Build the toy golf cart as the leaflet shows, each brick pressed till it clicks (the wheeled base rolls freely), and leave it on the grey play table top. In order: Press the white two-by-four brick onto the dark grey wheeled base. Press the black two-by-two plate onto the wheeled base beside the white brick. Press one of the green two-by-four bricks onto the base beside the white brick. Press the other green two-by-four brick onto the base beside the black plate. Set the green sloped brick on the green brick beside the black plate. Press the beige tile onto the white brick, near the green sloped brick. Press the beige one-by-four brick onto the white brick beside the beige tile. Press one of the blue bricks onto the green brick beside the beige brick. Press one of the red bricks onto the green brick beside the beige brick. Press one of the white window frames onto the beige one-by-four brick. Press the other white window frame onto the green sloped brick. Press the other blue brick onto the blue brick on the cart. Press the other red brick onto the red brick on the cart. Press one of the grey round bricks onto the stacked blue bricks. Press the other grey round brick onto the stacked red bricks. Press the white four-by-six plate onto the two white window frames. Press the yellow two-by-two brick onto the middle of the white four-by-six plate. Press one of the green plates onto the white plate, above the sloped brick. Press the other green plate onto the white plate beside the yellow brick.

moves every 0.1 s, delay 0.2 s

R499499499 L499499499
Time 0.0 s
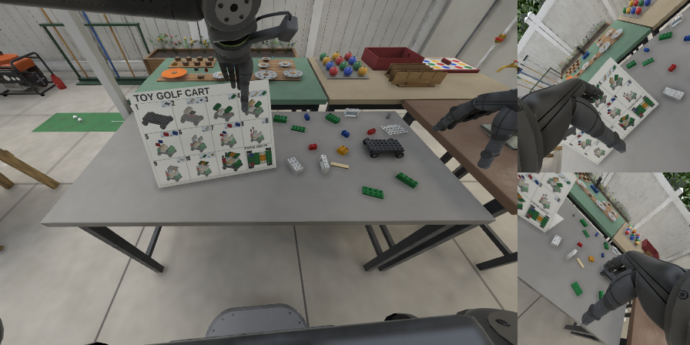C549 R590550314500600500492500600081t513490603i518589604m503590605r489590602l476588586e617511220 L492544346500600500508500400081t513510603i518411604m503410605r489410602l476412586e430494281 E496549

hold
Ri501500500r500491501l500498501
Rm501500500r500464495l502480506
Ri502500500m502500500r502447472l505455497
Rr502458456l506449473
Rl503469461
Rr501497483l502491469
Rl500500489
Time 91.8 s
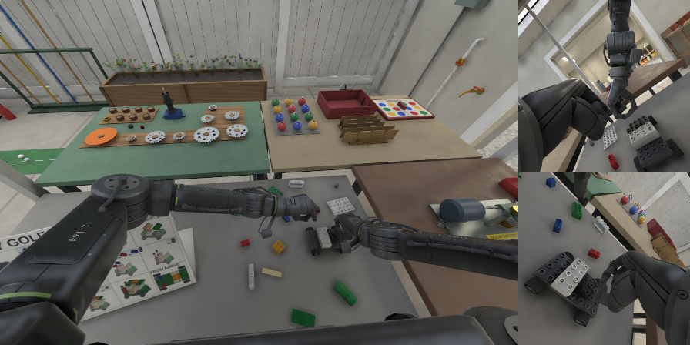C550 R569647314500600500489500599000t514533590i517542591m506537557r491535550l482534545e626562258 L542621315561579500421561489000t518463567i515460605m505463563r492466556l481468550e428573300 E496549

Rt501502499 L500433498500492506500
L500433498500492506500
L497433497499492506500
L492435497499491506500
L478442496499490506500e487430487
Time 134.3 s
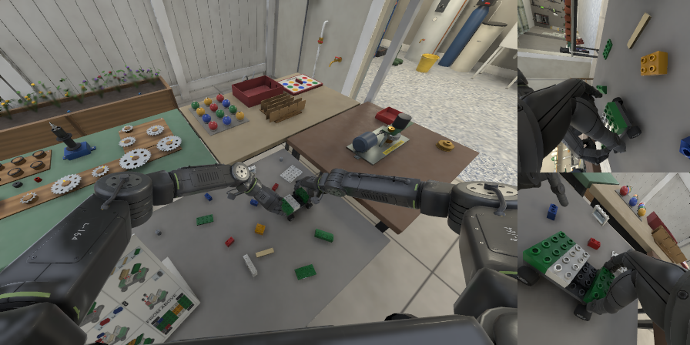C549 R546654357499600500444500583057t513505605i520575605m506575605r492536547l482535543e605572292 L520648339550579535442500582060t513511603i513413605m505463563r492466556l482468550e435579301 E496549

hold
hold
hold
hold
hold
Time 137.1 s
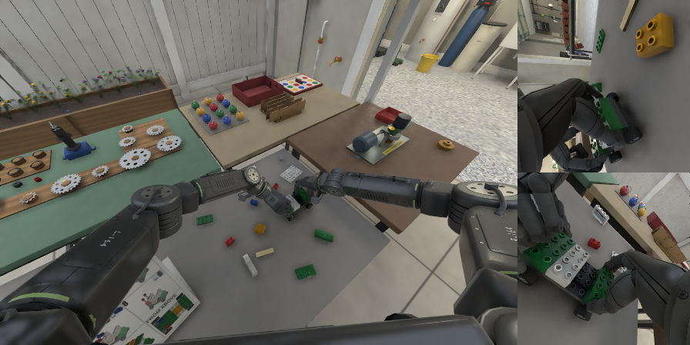C549 R546654357499600500444500583057t513505605i520575605m506575605r492536547l482535543e605572292 L525654342551579535443500582046t513501605i513423606m505463563r492466556l482468550e447586299 E496549

Lt500496500
Lt500498500i500502500
Lt500491501i500507501m500500498r500500498l500499499
Lt500498500i500501500m501500500r500500499l500499500
Lt500497500i500504500
Lt500491500i500509500m500500499r500500499l501500499
Lt500486500i500515500m500500497r500500497l501500498
Li500513500
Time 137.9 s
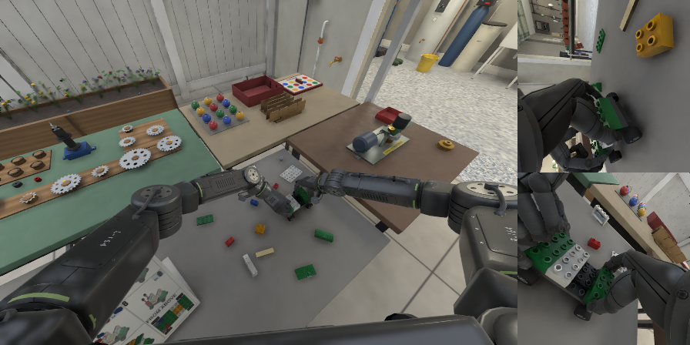C549 R546654357499600500444500583057t513505605i520575605m506575605r492536547l482535543e605572292 L525654342551579535443500582042t513498605i513425605m506463562r492466555l482467550e447586299 E496549

Lt501489500i501511500m500500497l501500498
R500507498 Lt501492500i501508500m500500497r500500498l500500498
R500504498 Lt500493500i500506500r500500498
R501500498t502531494i499486499m499485498 Lt500494500i500505500m500500497l500500498
R501499498t500511500i500495500m500495500 Lt500496500i500504500m500500499r500499499l500499499
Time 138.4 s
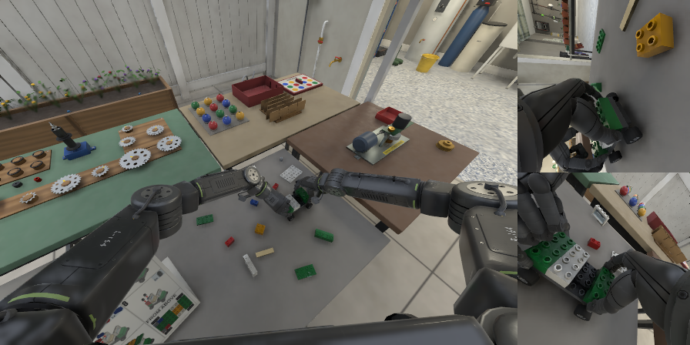C549 R546654356499600500444500583057t513505605i520575605m506575605r492536547l482535543e605572292 L525654342551579535443500582041t513498604i513426605m506463557r492466551l482467546e447586299 E496549

Rt500499500i500501500m501500500 Lt500497500i500504500l500499500
Rt500498500m500501500 Lt500498500i500503500m500500502r500499501l500500501
R499500498t500498500i500501500m500501500 Lt500499500m500500503r500500502l501501502
Rt500498500i500501500m500501500 Li500503500r500500502
Rt500495499i500505500m500505500r500500501l500499501 Li500502500m500500502r500500502l500500502
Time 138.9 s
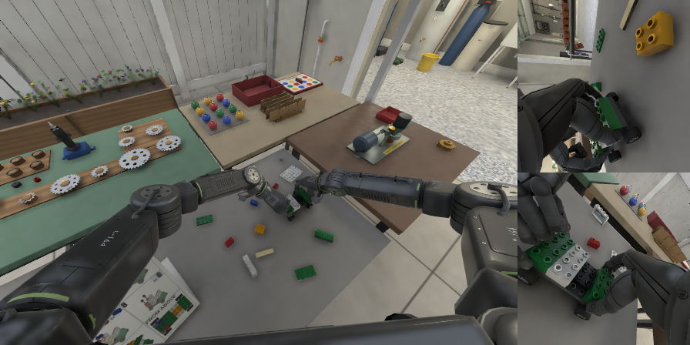C550 R546653356500600499444500583062t513503604i520577605m506578605r492536547l482535543e605572291 L525654341551579535443500582042t512498604i513424605m506463557r492466551l482466546e446585298 E496549

Rt500490499i500511499m500510500r500498503 Lm500500502
Rt500493500i500508500m500508501r500499505l500498504 Lr500500502
Ri500502500m499502500r500499503l500499503
R499498499t500501501i500497501m499497500r500500502l501498503 Lm500500501l501500501
R499490499i500498500r500500502l501500504 Lt500499500
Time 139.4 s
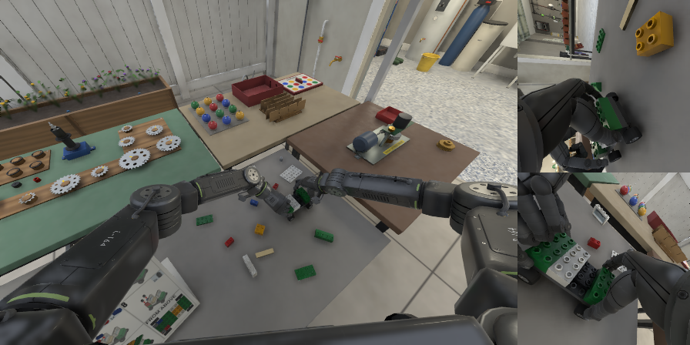C550 R546654356500600499444500583081t512493604i520588605m506587605r492534551l481533545e605572291 L525654341551579535443500582042t512498604i513424605m506463560r492466554l482467548e446585298 E496549

R499482499t500504500m500498500r500500504
R499477499t500504500i500500499m500495500
R499477499t500503500i500501499m500495500l500500501
R499484498t500504500m500495500
Ri500503498m500495500
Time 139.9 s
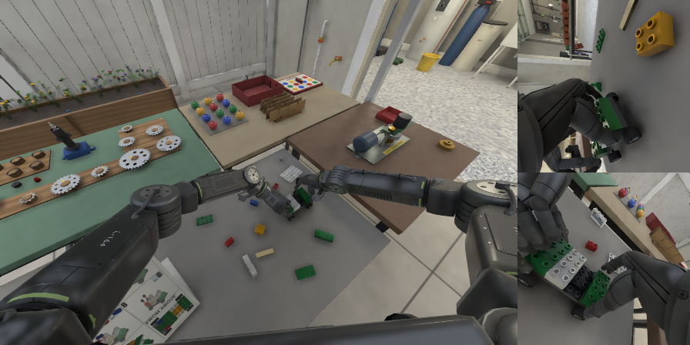C550 R546647356500600499444500583070t512498605i520580607m505580605r492534555l482533550e607569290 L525654341551579535443500582042t512499604i513425605m506463561r492466554l483467549e446585298 E496549

Rt500503500i500503498m500495500
Rt500503500i500508498m500495500
Rt500503500m500495500
Rm500495500
Rt500503499m500495500
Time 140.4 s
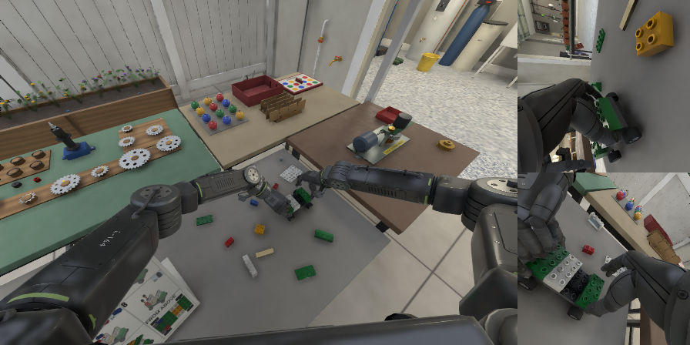C550 R546645355500600499444500583063t513503605i520585606m505573605r492534555l482533550e607568290 L525654341551579535443500582042t512499604i513425605m506463561r492466554l483467549e446585298 E496549

Rt500503500m500495500
Rt500504500m500495500
Rt500505500m500495500
Rm500495500
Rt500504500m500495500
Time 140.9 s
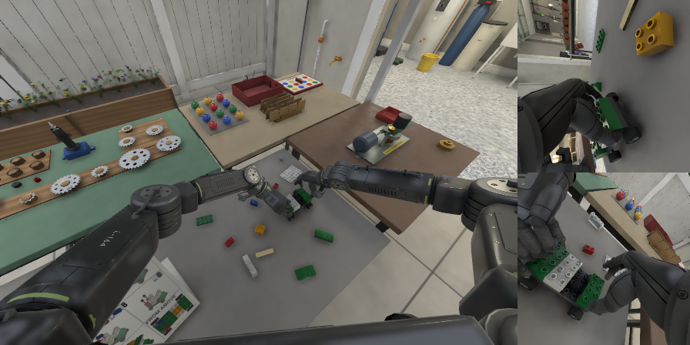C550 R546645355500600499444500583055t513508605i520587605m505565605r492534555l482533550e607568290 L525654341551579535443500582042t512499604i513425605m506463561r492466554l483467549e446585298 E496549

Rt500504500m500495500
Rm500495500
Rt500503500m500495500
Rt500503500m500495500
Rt500503500m500495500
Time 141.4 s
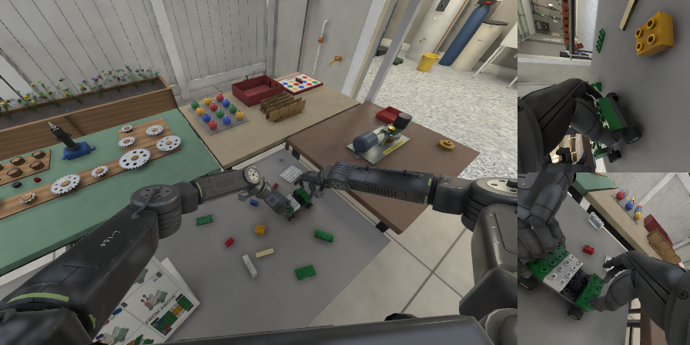C550 R546645355500600499444500583047t513513605i520587605m505558605r492534555l482533550e607568290 L525654341551579535443500582042t512499604i513425605m506463561r492466554l483467549e446585298 E496549

hold
Rt500497501i499500500m500493496
Rt499487501i496501499m499485483
Rt500480500i494502499m500484469
Rt500479498i496502499m499493467
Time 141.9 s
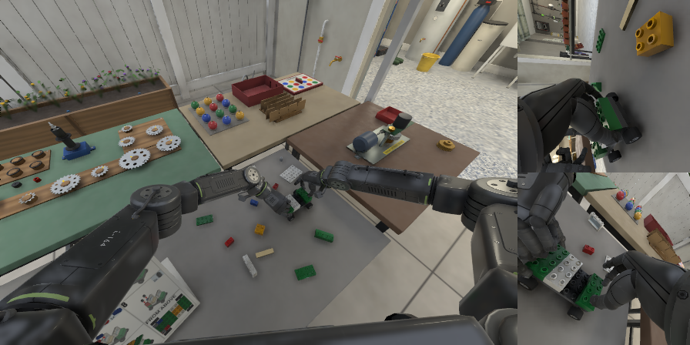C550 R546645355500600499444500583042t512511605i518587605m505544599r492534555l482533550e607568290 L525654341551579535443500582042t512499604i513425605m506463561r492466554l483467549e446585298 E496549

Rt501485497m501499479
Ri498501499m501501489
Rt500497499
Rm500500497
hold
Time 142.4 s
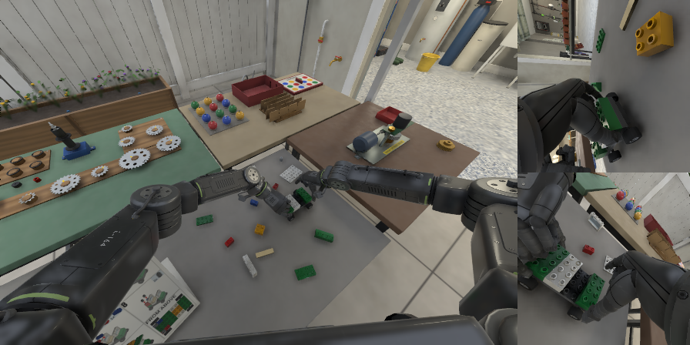C550 R546645355500600499444500583060t513490603i513589604m505536564r492534555l482533550e607568290 L525654341551579535443500582042t512499604i513425605m506463561r492466554l483467549e446586298 E496549

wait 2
R499499499500499499500t500507501i500495501
Rt500510499i500489498 Lt501499501
R498499499t500509498i500489497
Rt500507494i500493494
Rt500504495i500496494 Lt500496500i500503500
